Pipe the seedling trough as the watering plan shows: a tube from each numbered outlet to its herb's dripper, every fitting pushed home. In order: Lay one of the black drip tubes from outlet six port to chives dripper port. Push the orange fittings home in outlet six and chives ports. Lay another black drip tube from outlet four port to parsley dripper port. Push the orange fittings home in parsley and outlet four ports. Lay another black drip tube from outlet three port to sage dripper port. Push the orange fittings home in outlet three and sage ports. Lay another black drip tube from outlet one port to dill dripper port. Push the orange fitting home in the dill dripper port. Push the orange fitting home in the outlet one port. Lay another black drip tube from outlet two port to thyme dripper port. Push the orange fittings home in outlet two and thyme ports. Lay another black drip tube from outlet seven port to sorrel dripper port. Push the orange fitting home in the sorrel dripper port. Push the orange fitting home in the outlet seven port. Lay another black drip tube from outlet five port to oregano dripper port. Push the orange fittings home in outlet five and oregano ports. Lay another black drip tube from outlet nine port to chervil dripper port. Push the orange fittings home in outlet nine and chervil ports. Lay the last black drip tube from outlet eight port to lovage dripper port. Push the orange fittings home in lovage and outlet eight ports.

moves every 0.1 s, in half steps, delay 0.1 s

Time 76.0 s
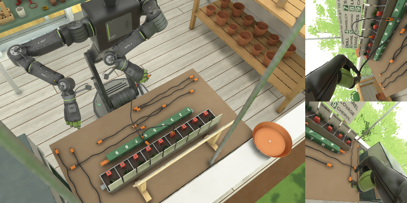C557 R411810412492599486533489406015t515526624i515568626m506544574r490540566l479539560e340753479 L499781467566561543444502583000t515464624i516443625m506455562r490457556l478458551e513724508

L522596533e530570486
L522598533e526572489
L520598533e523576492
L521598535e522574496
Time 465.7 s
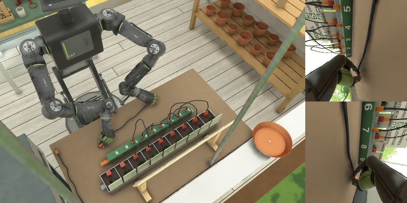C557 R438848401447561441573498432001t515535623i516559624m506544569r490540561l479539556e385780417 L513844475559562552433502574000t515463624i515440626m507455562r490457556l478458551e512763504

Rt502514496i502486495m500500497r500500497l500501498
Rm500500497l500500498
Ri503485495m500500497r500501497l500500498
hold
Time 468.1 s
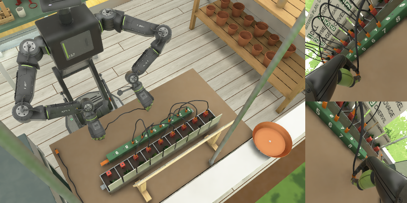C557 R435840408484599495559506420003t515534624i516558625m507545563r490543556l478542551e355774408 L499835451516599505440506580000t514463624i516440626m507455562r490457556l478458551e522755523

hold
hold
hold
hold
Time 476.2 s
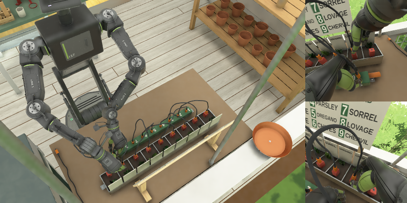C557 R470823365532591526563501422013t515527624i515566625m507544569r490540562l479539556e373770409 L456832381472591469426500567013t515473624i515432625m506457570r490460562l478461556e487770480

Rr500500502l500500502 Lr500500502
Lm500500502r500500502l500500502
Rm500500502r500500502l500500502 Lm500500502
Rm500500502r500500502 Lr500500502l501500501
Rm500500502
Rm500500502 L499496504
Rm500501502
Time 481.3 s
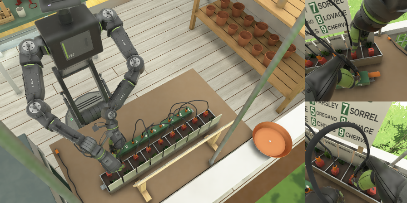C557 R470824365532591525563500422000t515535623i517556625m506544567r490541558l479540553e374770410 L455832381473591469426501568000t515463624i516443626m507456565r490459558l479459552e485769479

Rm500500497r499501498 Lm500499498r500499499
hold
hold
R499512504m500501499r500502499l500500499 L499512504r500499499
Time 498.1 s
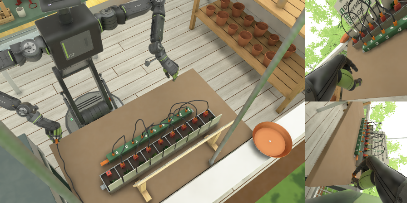C557 R382822395514575436598498520001t514537624i516560625m507545562r489543556l478542551e288751440 L537820496516599502426511566012t515473624i515434625m506457574r490460566l479461559e513752586

R508448509509500506500
R509426506511502506500
R512404508514500508500
R514394512516500509500
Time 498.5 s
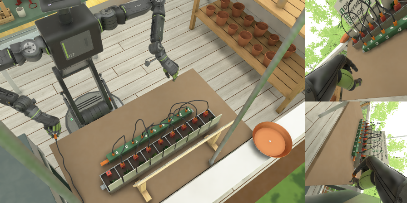C557 R384809397510581442598502519001t513537623i516560625m507545562r489543556l478542551e287748441 L537820496516599502426511566012t515473624i515434625m506457574r490460566l479461559e513752586

R514392512518500509500t502514495i502485495m500500501
R514392512518500509500t503517493i503482493
R514390510516500511500t503520492i503480492
R514392510516500511500t503522490i504477490
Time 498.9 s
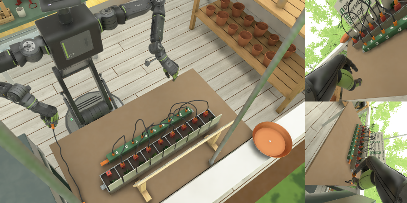C557 R387785400504588452598507521000t513538623i516560625m507545563r489543556l478542550e290749438 L537820496516599502426511566012t515473624i515434625m506457574r490460566l479461559e513752586

R514392510518500511500t504524489i504474488e558494437 Le500500500
R519394513518500511500t504525488i505473487
R528398517516504509500
R542424527509514506500
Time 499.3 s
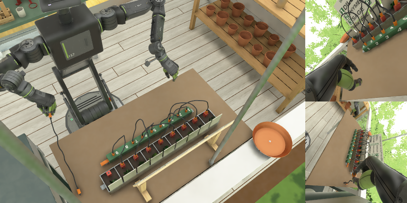C557 R391759403496593464597513522000t512539623i517560625m507545563r489543556l478542550e306747421 L537820496516599502426511566012t515473624i515434625m506457574r490460566l479461559e513752586

R555450535502526502500t505521491i503476489
R567474543498534498500t505518493i502479491
R574488549495536497500t505510497i501487495m500500499
R576496551493536495500t505509497i502488496e590462469
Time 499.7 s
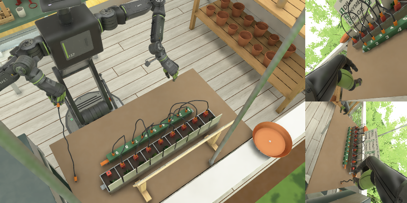C557 R403753410489593466599513502000t511538623i516560625m507545563r489543556l478542550e319742413 L537820496516599502426511566012t515473624i515434625m506457574r490460566l479461559e513752586

R578498551493536493500e600454478
R579500553493538493500t503511496i502489496e609454482
R577500553493538495500e619450493
R576504551495536495500m500500501e607434509
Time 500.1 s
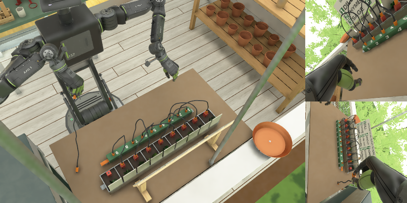C557 R420753421482592464596509474001t514537623i516560625m507545562r489543556l478542550e341733408 L537820496516599502426511566012t515473624i515434625m506457574r490460566l479461559e513752586

R574512549495536495500e592418526
R569530546495532495500t502513496i501487496e593434532
R565548543495524495500t502516494i502484494e599470529
R560566540495518497500t503518493i503482493e592488526
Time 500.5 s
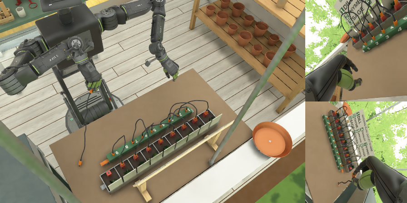C557 R439759433476591466586504449000t514537623i516560625m507545563r489543556l478542550e369717413 L537820496516599502426511566012t515473624i515434625m506457574r490460566l479461559e513752586

R557578534497516496500t502516494i503483494e589494529
R552582531497516496500t502512496i502487496e588512527
R550586531497514496500t502515495i502484494e588532525
R549590532497510496500t503518493i503481492e582544524 L498498500
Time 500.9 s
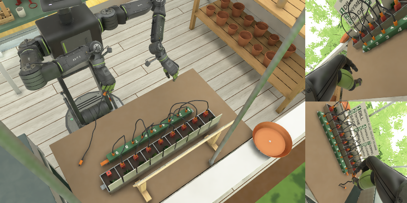C557 R450775439473590467580502440000t514537623i516560625m507545563r489543556l478542550e384717418 L537820496516599502426511566012t515473624i515434625m506457574r490460566l479461559e513752586

R546590530500506498500t503521492i503479491e576550527
R542590527t504523490i504476490e565558523
R539592525500500498500t504526488i504474488e558586516
R539594525e552614515
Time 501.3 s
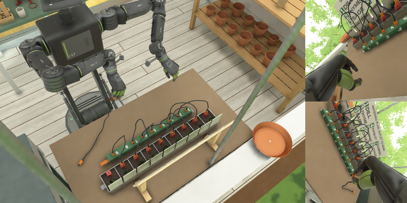C557 R462798446473590467577501437000t514538623i516559625m507545563r489543556l478542550e403734424 L537820496516599502426511566012t515473624i515434625m506457574r490460566l479461559e513752586

R539596525t504527488i505473488e544630518
R539594523t504526488i504473487e534630528
R539594523e525622536
R539592525e521616547
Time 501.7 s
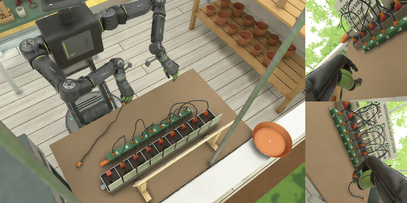C557 R471820452473591468577501437000t512538623i516559625m507545563r489543556l478542550e411761429 L537820496516599502426511566012t515473624i515434625m506457574r490460566l479461559e514752586

R542592527e517610558
R548588528e515604570
R549582526e514588577
R534570518498498500500e506568564
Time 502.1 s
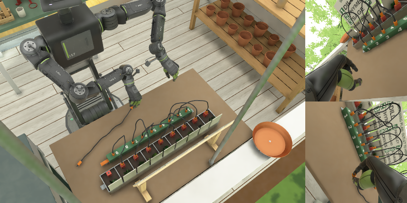C557 R481837457473591468577501436000t512538623i516559625m507545563r489543556l478542550e413779439 L537820496516599502426511566012t515473624i515434625m506457574r490460566l479461559e513752586

R516552507e500548543
R504528501t507526488
R498508498t506523490i504476489 L496496499
Rt506519493i503480492
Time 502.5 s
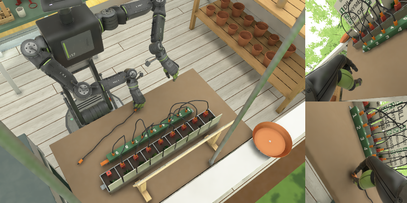C557 R485846460472590467578500437000t512538623i516559625m507545563r489543556l478542550e414790449 L537820496516599502426511566012t515473624i515434625m506457574r490460566l479461559e514752586

Rt506522491i504477490
R498498500t506525489i504474488
hold
hold
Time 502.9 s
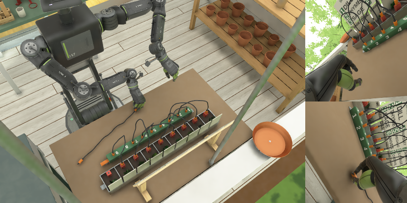C557 R485846460473590467578500437000t513538623i517559625m507545563r489543556l478542550e414790449 L537820496516599502426511566012t515473624i515434625m506457574r490460566l479461559e514752586

hold
Rt505521491i502477490
Rt502509497i500490497
Rt500499500i500501500
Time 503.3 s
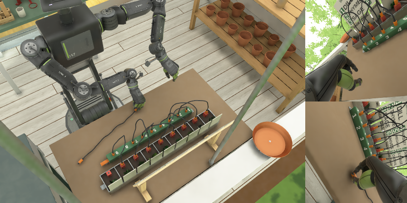C557 R485846460473590467578500437000t513538623i516560626m507545563r489543556l478542550e414790449 L537820496516599502426511566012t515473624i515434625m506457574r490460566l479461559e514752586

Rt500497500i501503500
Rt500495500i501504500
Rt501492501i499505500m500499504r500498504l500498503
Rt502493501i499503500m500498507l500499503
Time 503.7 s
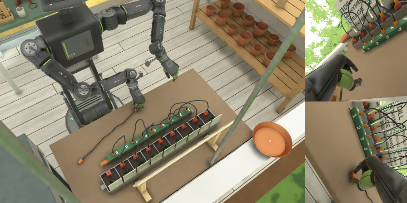C557 R485847459473590467578500437007t513533623i517564626m507545564r489543556l478542551e414790449 L537820496516599502426511566012t515473624i515434625m506457574r490460566l479461559e514752586

Ri498501500m500498507r500498507l500499504
Rm500500506r500500504l501499502
Rm500500505r500500504l501498504
Rm500500502
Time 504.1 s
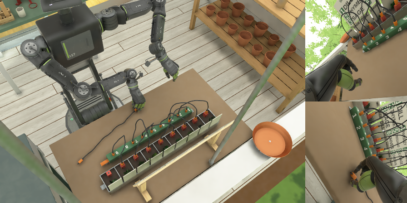C557 R485847459473590467578500437011t514529624i516566626m507544572r490541563l478540555e414790449 L537820496516599502426511566012t515473624i515434625m506457574r490460566l479461559e514752586

Rm500500502r500500502l501499503
Rr500500502
R498486500l501500502e501504504
R495472497r500499501e496508501
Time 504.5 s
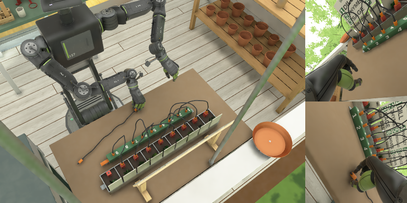C557 R485846459473590467578500437011t514528624i516566626m507543574r490541565l479539558e414790449 L537820496516599502426511566012t515473624i515434625m506457574r490460566l479461559e514752586

R481450487l500500501
R462428472
R446440451496500503500
R437470432491502508500
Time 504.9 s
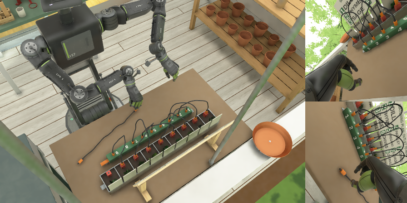C557 R480834455473590466578500437011t514528624i516566626m507544574r490540566l479539559e411789443 L537820496516599502426511566012t515473624i515434625m506457574r490460566l479461559e514752586

R431488423490502510500
R431492423489500508500e450482440
R431494423489500508500e448474440
R433496421489502508500e448478449 L496498501
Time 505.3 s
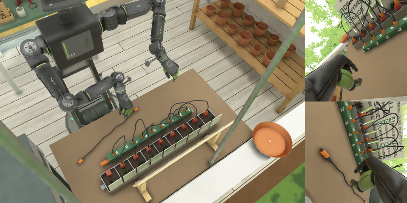C557 R465832438468586460578499437011t514528624i516566626m507544574r490540566l479539559e399787430 L537820496516599502426511566012t515473624i515434625m506457574r490460566l479461559e513752586

R433496423489502508500e443484454 L470504479509498494500
R433494423489500508500e439484458 L436510453522496486500
R430496419490500510500e438482461 L417512438527496481500
R430496419490502510500e437480465 L415514436529496480500
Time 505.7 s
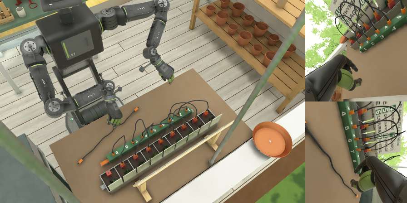C557 R448831418462579452577499437011t514528624i516566626m507544574r490540566l479539559e382781416 L527822488524596514425509566012t515473624i515434625m506457574r490460566l479461559e522751566

R431496423489502508500e435480469 L414516439529496480500
R433494425489500508500e434478471 L416516440529496480500
R431494425489500508500e435478475 L416518442529496482500
R431496425489500508500e433476480 L418516442529496482500
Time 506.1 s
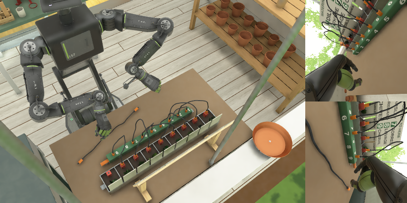C557 R433830401456572447577499436011t514528624i516566626m507544574r490540566l479539559e367777410 L509826476537586536424506565012t515473624i515434625m506457574r490460566l479461559e522755525

R431494423489500508500e430484486 L416518440529496482500e432520338
R431496423489502508500 L416520442529498482500e412504343
R431498423489502506500 L426524451523498484500e407498369
R433500425489500506500 L439526458518498487500e413508402
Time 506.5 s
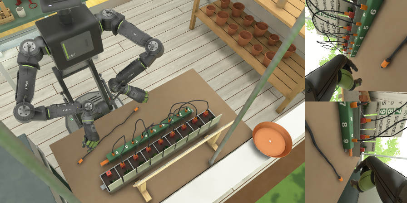C557 R420830385452566442577499436011t514528624i516566626m507544574r490540566l479539559e356774408 L494829465546572552423503564012t515473624i515434625m506457574r490460566l479461559e510757499

R454520447491500506500 L451532468516498489500e427524432
R479542475 L458536473515498491500
R495538495 L475524484
L493508495502500500500
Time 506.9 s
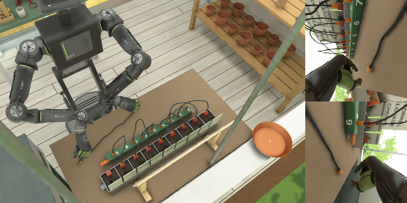C557 R411836375450562439577498436011t514528624i516566626m507544574r490540566l479539559e347773408 L484836458550562561422502563012t515473624i515434625m506457574r490460566l479461559e493762482

R501498504 L500500502
hold
hold
hold
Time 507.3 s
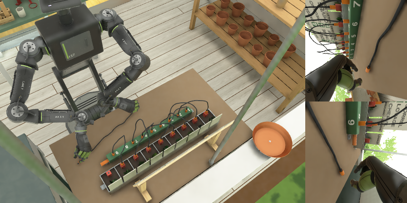C557 R411837375450562439577498436011t514528624i516566626m507544574r490540566l479539559e347774409 L483837458550561561422501563012t515473624i515434625m506457574r490460566l479461559e491763481

hold
L503498504
R501496504
hold
hold
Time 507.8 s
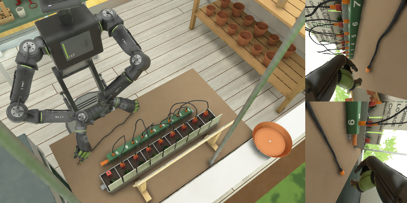C557 R411837375450562439577498436011t514528624i516566626m507544574r490540566l479539559e347774409 L484837458550562561422501563012t515473624i515434625m506457574r490460566l479461559e491763481

hold
R505518505500496500500 L499514494500504500500
R510536510500494502500 L498532488500506500500
R510540510500494502500 L498534488
R510532508500494500500 L499526492498504500500
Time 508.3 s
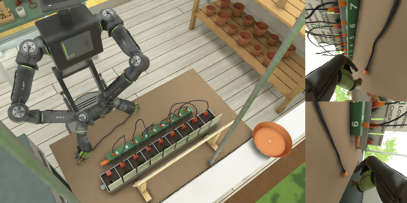C557 R412841376451562438578499437011t514528624i516566626m507544574r490540566l479539559e348777409 L483840456552561560424501565012t515473624i515434625m506457574r490460566l479461559e490765481

R503524508 L500518498
R501516504 L500514502
R500512502 L501512504500500500500
R500512502 L501512504
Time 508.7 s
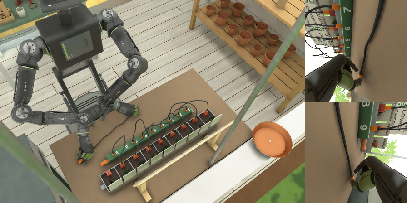C557 R413847377453562437580499439011t514528624i516566626m507544574r490540566l479539559e350780410 L483845455552562559425502566012t515473624i515434625m506457574r490460566l479461559e488769480

hold
R501502504i500501500
hold
Rt502499501 Lt501500500i500501500
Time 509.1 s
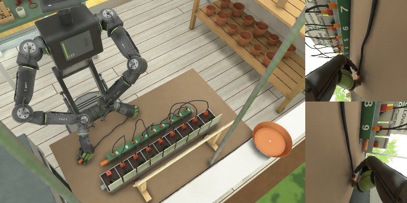C557 R414848377453561437580498439011t514528624i515565625m507544574r490540566l479539559e350781411 L483847455552562559425502566012t514472624i515434625m506457574r490460566l479461559e487770480

R501502504500498500500i500501500
R499500504500488500500 L500500502500498500500
R495496505502480500500 L500498502498496500500t502500500
R494496503502484500500i500501500 Lt502499500
Rt503499500 L500500502500498500500
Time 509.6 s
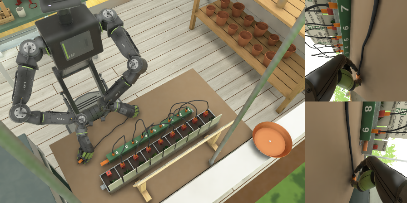C557 R414848377459562433585499447012t514528625i515566625m507544574r490540566l479539559e347780410 L483847455551562559424502564012t514472624i515434626m506457574r490460566l479461559e487770480

Ri500499500
Ri500499500
Lt503499500
Rt502500500
Rt501505500i500495500 Lt502494500i501506500
R498500500 L501500504t501495500
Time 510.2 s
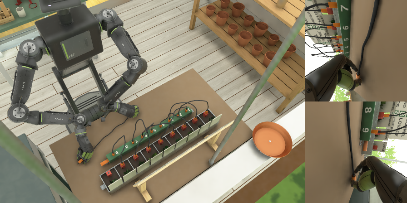C557 R413848377460562432586499448012t515528625i515565625m507544574r490540566l479539559e346779410 L483847455551562560423502564012t514472624i515434626m506457574r490460566l479461559e487770480

Rt500506500i500495500 L501502506t501494500i501506500
R500500500t501506500i501495500 Lt501495500i501507500
Rt501506500i501494500 Lt501495500i501507500
Rt501504500i501494500 Lt500495500i501509499
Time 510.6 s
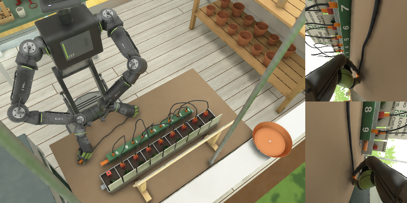C557 R413848377460562432586498448004t514533625i515560626m507544574r490540566l479539559e346779410 L483846455551562560423502564004t515466625i515439627m506457574r490460566l479461559e487770480

Rt501507497i501493497 Lt500496499i501508498
Rt502514495i502487495m500500497r500500497l501501498 Lt501490496i502514495m500500498r500500499l500500499
Rt503520492i504481491 Lt503483494i504521492m500500497r500500497l500500497
Rm500500497l501500497 Lt502481493i504523491m500500497l501500497
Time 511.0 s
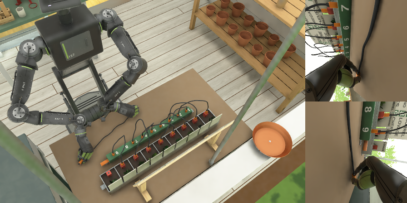C557 R413848376460562432586498448001t515535624i516559626m507544572r490540564l479539558e346779410 L483846455552562559423502564001t515464624i515441627m506457572r490460564l478461558e487770480

Rm500500497r500500497l501500497 Lm500500497r500500497
Rt502517494m500500497 Lt502482493m500500497r500500497l501499498
R499500506508500497500m500500497r500500497l500500498 L499498504495500505500m500500497l500500498
R501490506519500490500m500500497r500501497l500500498e483480495 L498488502486500513500m500500497r500500497l500500498
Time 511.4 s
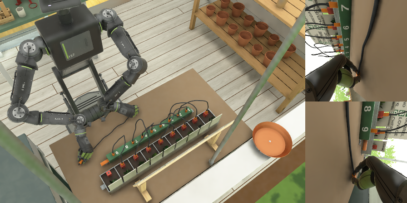C557 R413848376461563433585498448000t514536624i518559625m507544568r490540561l479539555e345779410 L483846455551563559423502564000t515464624i516441626m506456569r490460561l479460555e488770481

R503482508526500485500e475472494 L498480500477500520500m500500497r500500497l500500498
R506478509527500483500t504515495i500483494m500500497r500501497l500501498e471476497 L497478496473500521500t502487496i503517494m500500497l500499498
R508480511527500483500t505509498i499489497m500500497l500501498e471476497 L493482495475500521500t502491497i502511496m500500497r500499498l500499498
R510484510527500483500t506507498i500491497m500500497r500501498 L491484494475500521500m500500497l500499498e533476523
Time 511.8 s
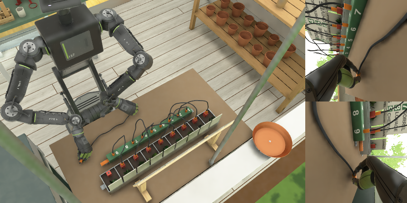C557 R415845378469580448585498448001t513535624i516559626m507544565r490541558l478540552e339773409 L482843454540579546423502564001t515465624i516442626m506456565r490460558l479459553e497765486

R510484510527500483500m500501498l500501499 L492486491473498521500m500499498
R510486512529500482500t503509497r500501499 L492486491473498521500t501490497r499499499l500499499
R510486510529500482500t501510497r500501499l500501499 L493488493475500521500
R508486511527500483500 L493488493475500521500
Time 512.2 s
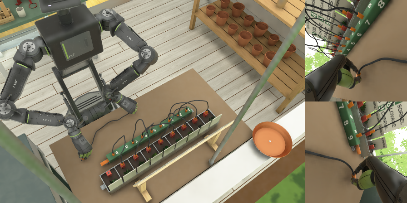C557 R417843381479591464585499447003t516534624i516558625m507545563r490542556l478541551e335770410 L479842451528591531423502563002t515466624i516442626m506455563r490459557l478458551e502762490

R508486511527500483500 L493488493475500521500r500498499
R508488511527500483500 L493488493475500521500
R508488509522500486500 L493490495479500518500
R505492505
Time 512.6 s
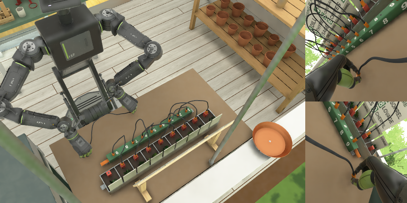C557 R419841384492599485585499447003t516534624i516558625m507545563r490542556l478542551e330767410 L477840448511599513423501563002t515466624i516442626m506455563r490457556l478458551e510761500

hold
hold
R498498502500500500500 L500498502
hold
